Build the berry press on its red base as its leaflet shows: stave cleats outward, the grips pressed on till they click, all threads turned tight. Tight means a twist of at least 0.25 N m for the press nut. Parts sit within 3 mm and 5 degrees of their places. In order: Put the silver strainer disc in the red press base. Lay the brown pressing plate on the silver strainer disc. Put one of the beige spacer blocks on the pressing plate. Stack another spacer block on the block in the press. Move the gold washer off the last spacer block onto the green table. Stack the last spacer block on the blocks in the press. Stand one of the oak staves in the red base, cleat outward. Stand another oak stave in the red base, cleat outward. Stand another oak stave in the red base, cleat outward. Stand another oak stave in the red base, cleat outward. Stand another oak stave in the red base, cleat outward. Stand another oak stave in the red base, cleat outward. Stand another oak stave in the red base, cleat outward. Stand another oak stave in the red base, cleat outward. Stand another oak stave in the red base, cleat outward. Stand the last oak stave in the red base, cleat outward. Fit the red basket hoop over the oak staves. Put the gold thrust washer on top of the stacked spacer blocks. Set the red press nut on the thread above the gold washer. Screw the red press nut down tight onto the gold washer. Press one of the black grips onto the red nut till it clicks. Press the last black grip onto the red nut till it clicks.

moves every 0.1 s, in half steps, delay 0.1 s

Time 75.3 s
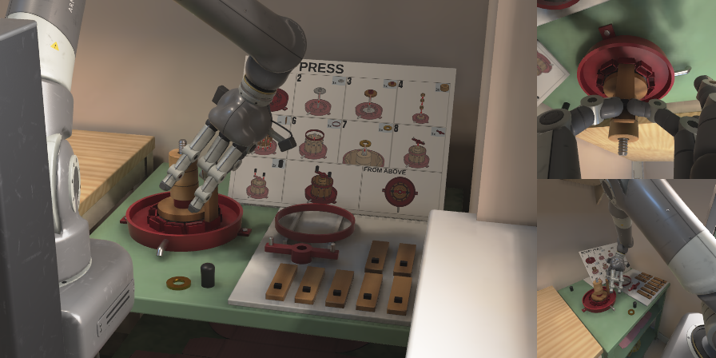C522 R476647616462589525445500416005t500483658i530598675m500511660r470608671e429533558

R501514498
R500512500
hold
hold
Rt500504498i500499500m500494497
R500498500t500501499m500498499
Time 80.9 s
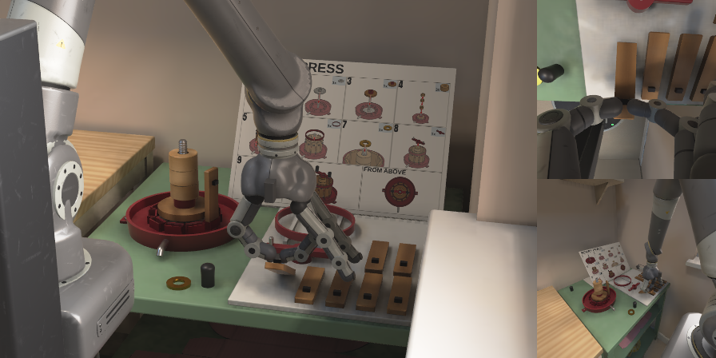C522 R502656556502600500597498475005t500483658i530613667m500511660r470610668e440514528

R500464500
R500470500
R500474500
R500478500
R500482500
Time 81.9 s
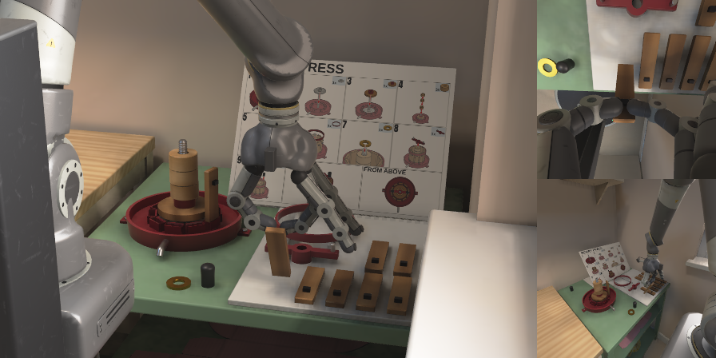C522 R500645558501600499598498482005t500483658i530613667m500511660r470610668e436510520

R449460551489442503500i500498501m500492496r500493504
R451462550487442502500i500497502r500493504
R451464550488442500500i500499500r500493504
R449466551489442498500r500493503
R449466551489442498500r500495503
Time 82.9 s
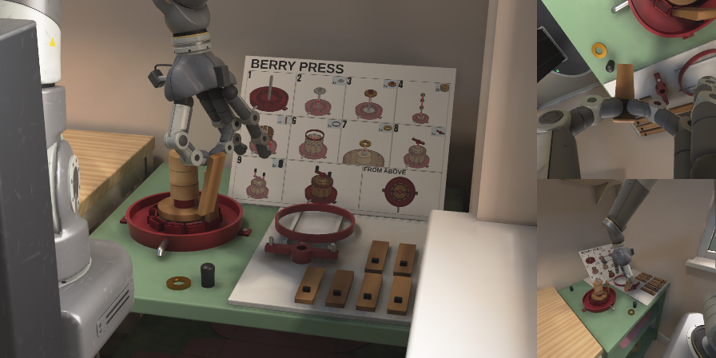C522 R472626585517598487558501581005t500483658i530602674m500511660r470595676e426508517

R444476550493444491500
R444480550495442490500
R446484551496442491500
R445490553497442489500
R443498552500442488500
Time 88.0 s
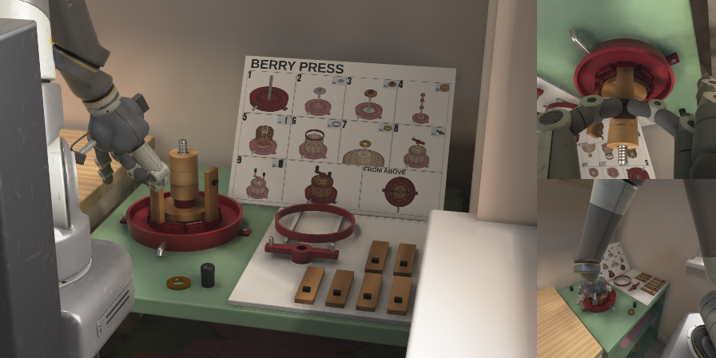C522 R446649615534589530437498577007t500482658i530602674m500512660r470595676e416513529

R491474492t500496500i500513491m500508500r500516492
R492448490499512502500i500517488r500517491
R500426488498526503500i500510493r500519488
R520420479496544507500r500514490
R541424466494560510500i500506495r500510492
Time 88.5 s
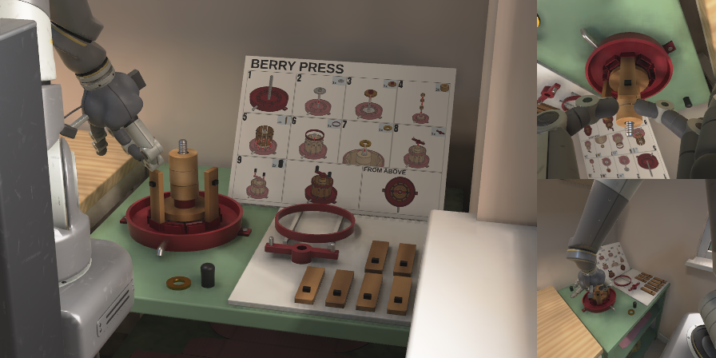C522 R447634611537590523452497588019t500478658i530617664m500520660r470619662e419509519

R559444452495566513500i500507494r500505495
R573468441496566514500r500503497
R579488435497566512500i500503497r500505496
R580500436497566512500r500505496
R579510435500566512500i500502498
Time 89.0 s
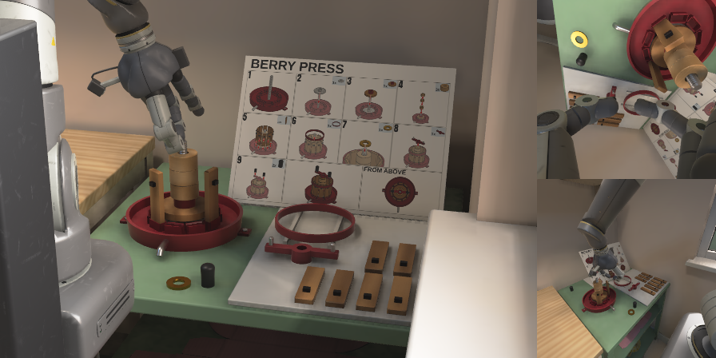C522 R466626595532595498513497599019t500478658i530622659m500520660r470624658e424508515

R579518435502566513500i500504496
R579526435504566512500
R578530437505564510500
R576534436507564509500e519508523
R575538438508564510500
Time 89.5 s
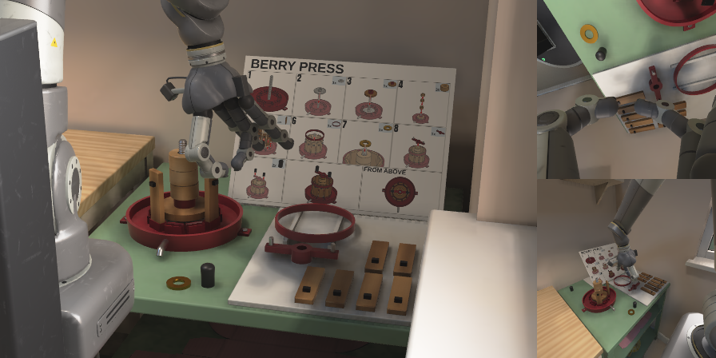C522 R487633577516598488569498572019t500478658i530622659m500520660r470623658e429509519

R572544438509564508500i500503497
R571550440511564504500
R567554442512564503500i500504496
R563560445512564503500
R557568448513564501500
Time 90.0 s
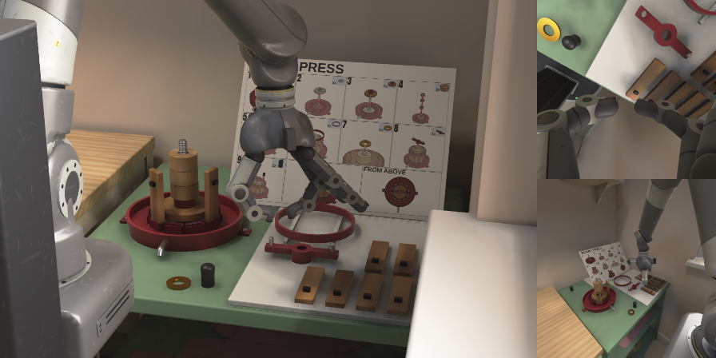C522 R505648561503600492598499518019t500478658i530622660m500520660r470623658e440514528

R548576454513562501500
R533582468511552497500
R519578484509538496500
R506548494505520499500
hold
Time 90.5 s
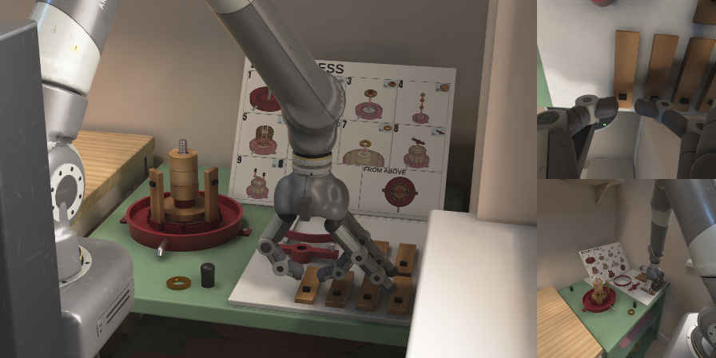C522 R514667554501600499597499475019t500478658i530622660m500520660r470623658e453522537

hold
hold
hold
hold
R499500502
R498500503
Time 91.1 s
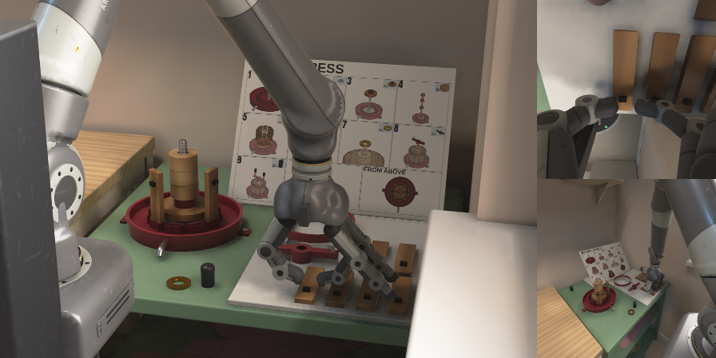C522 R514667554501600500597499475019t500478658i530622660m500520660r470623658e452522537

hold
hold
hold
R497508498t500505500i500503497m500494500
R495514497500502500500
R498514496t500505500m500494500
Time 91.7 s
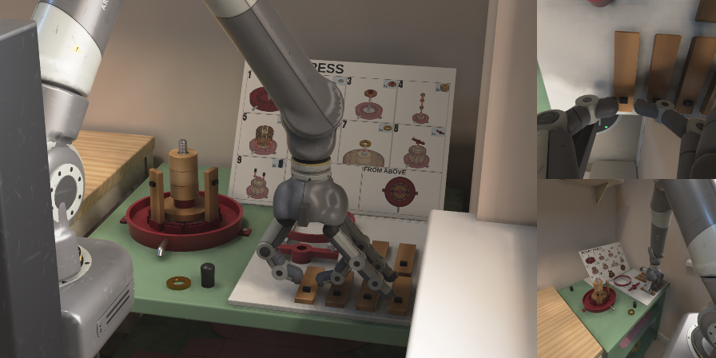C522 R513668554501600500597499475015t500480658i530621660m500517661r470623658e453522537

R498508499t500504500m500494500
R500504500t500503500m500494500
R500502500t500504500m500494500
Rt500500499i500503497m500497498r500500499
R500504500i500500499m500497497r500498502
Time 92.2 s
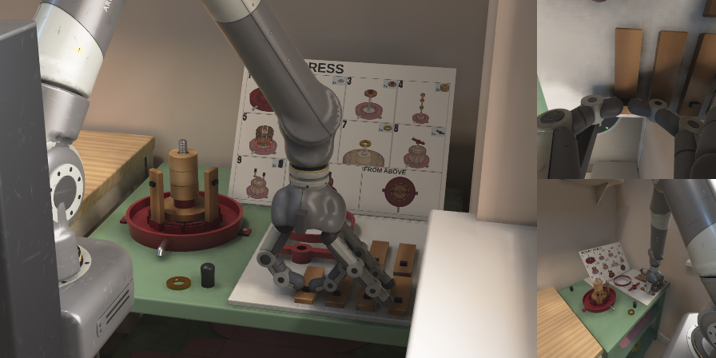C522 R513670554501600500597499475005t500483659i530620661m500512661r470623659e453523538

Ri500499501r500497503
Rt500501499i500499501r500498502
Rr500498502
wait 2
Ri500499501r500499501
R500498500
R500492500
R500482500
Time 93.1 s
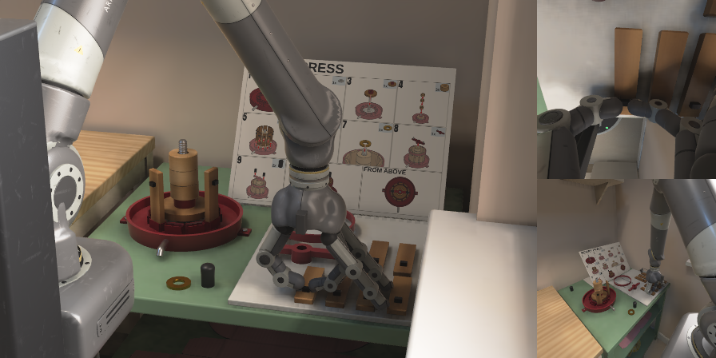C522 R513670554501600500597499475005t500483657i530617664m500511660r470617664e453522538

R500472500
R500462500
R500456500
R500452500
R500454500
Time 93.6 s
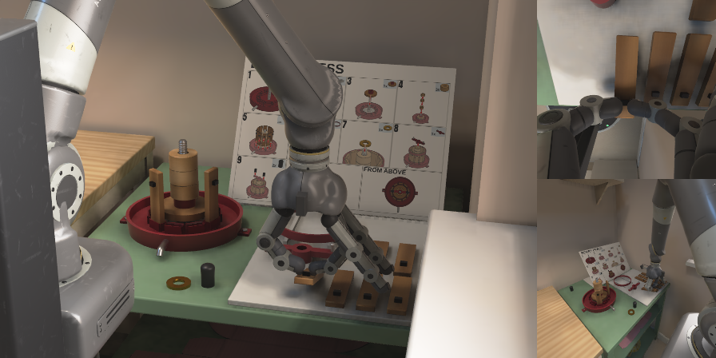C522 R512660554501600500597499475005t500483657i530617664m500511659r470617664e447518532

R500458500
R500464500
R500470500
R500474500
R500478500
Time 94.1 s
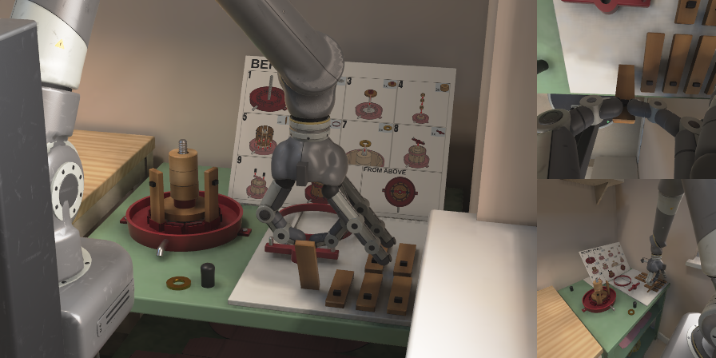C522 R513650554501600500597499475005t500483657i530617664m500511659r470617664e443514527

R500482500
R500490500
hold
hold
R490468532493520503500t500503499m500497499
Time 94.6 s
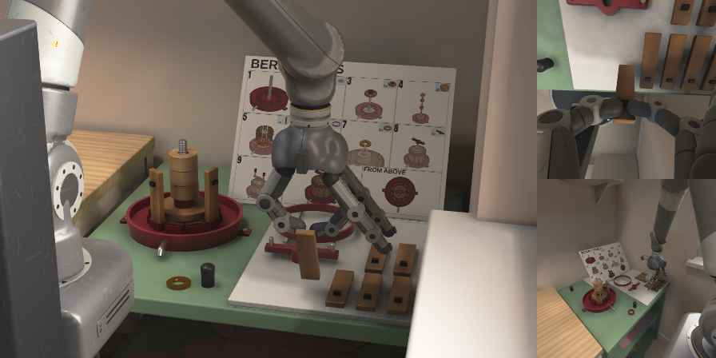C522 R513647553501600500597499475005t500483657i530617664m500511659r470617664e442513525

R480440565487542506500t500504498i500497502m500494498r500498502
R470442589483548509500t500505498i500495504m500493497r500495504
R466462599484548511500i500494504r500494504
R466474603487548513500i500494504m500492496r500495504
R463482604489548514500t500505497i500495503r500495503
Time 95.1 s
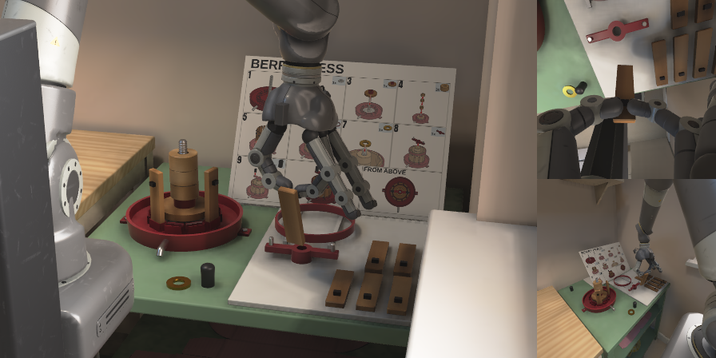C522 R506635573492599489580500440005t500483658i530611668m500511660r470611668e437519538

R463486604491550515500i500494504r500495503
R464492607492550516500i500494504
R464496607494548517500i500495503r500495503
R463500604494548517500i500498501r500495503
R464506602496548519500
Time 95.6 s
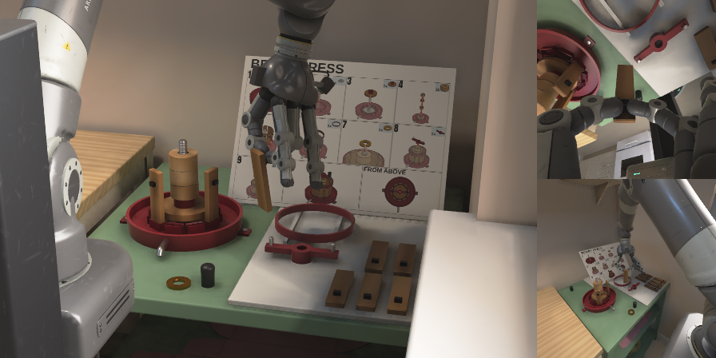C522 R495632602473596489544502410005t500483658i530603673m500511660r470604672e440532556

R465510598499546518500i500499500
R470514585501542517500
R472518570503534514500i500498501r500499500
R471528545502524508500i500496502e491526523
R466536526501514505500r500498501e480516518
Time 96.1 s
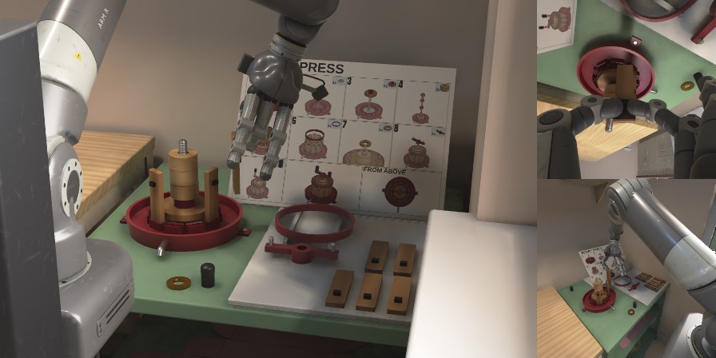C522 R486635624458591500508504400005t500483658i530601674m500511660r470601674e442543565

R465542512r500497501
R473540502502502501500
R485526498
Ri500498500r500497501
hold
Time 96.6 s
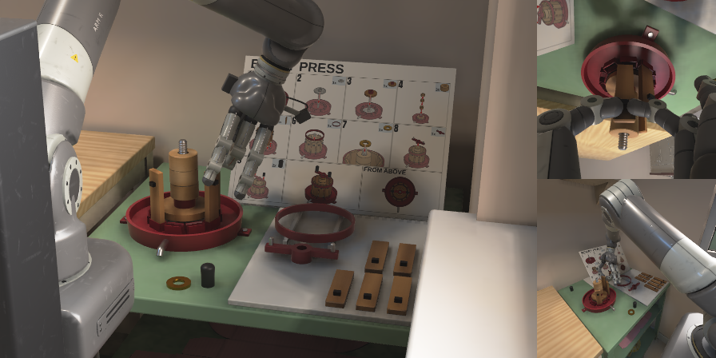C522 R479644627456590502504504400005t500483658i530598675m500511660r470597675e439545567

Ri500498501
hold
R497500501494498499500
R497498501488496500500
R498500503490496501500
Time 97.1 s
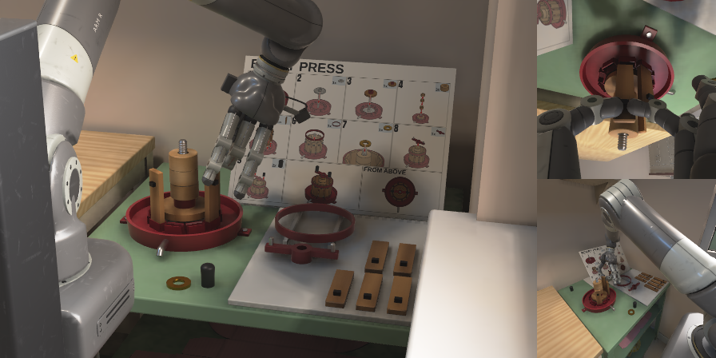C522 R479644627456590498505500400005t500483658i530595676m500511660r470595676e439546568

hold
hold
hold
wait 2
R501498498
hold
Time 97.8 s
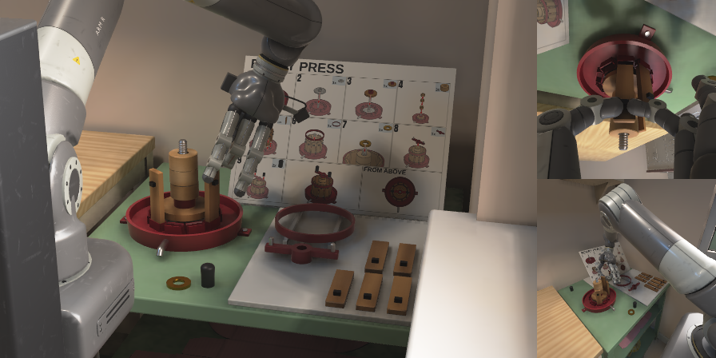C522 R479644627456590496506498400005t500483658i530595677m500511660r470595676e440547569

R501500498
hold
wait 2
R500502500
R499506502
R497512501
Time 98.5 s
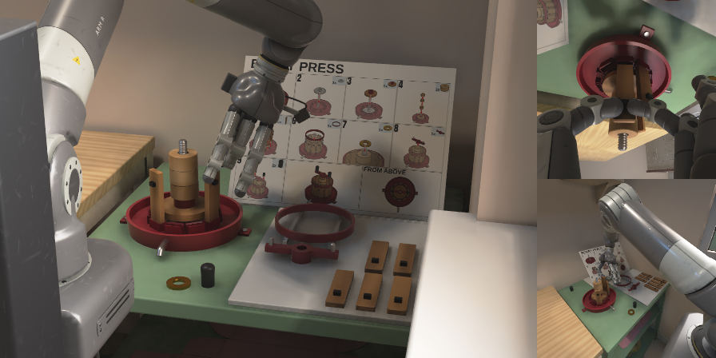C522 R479645627456590496506498400005t500483658i530595677m500511660r470595676e440548569

R498514499
R501514498
R502514501501500498500
R500514500
R498512499
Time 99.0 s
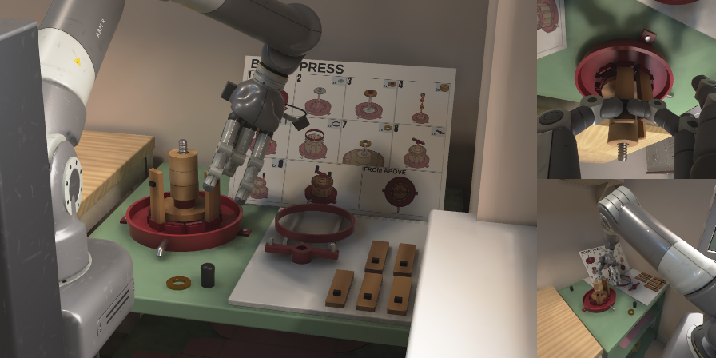C522 R479649627456590496506498400005t500483658i530595677m500511660r470595676e440549570

hold
R500502500
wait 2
Rt500503499m500496498
R500500500t500501500m500499500
R500498500t500498500m500502500
R502496501t500497500m500503500
R507488500t500495500i500502499m500506500r500502499
R514478497t500495500i500515491m500508500r500515492
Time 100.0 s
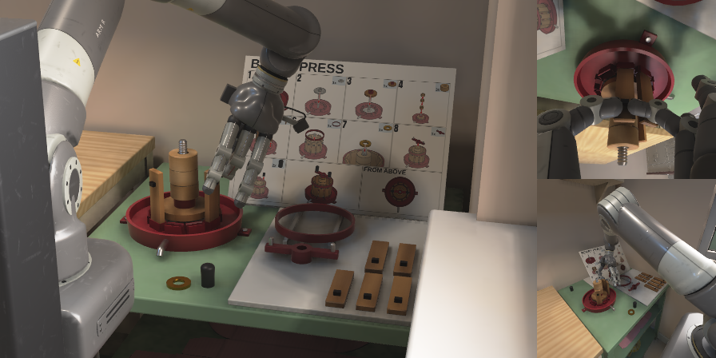C522 R479649627457590496506498400009t500481658i530595677m500513660r470595676e440549570

R522462483499492497500t500497500i500519489r500517491
R532456463500482493500i500519488r500516490
R539472439502470489500i500515489r500515489
R546494420503462488500i500511492r500512491
R549508415503460488500i500507494r500509493
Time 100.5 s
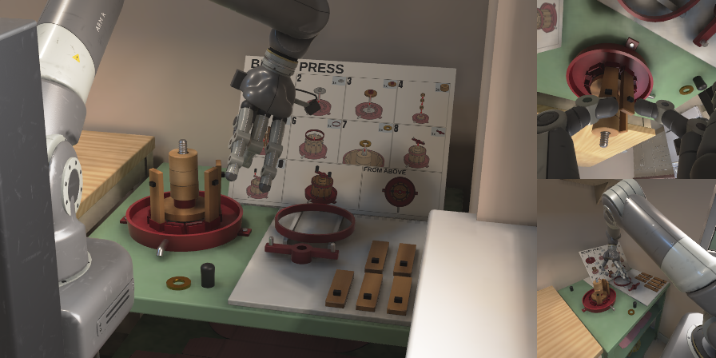C522 R488641616464593490523499403019t500478658i530619661m500520660r470618662e441541564

R548516412504460486500
R548522412505458484500
R545524413505458487500i500501499
R547526414505458487500
R547528414508460486500
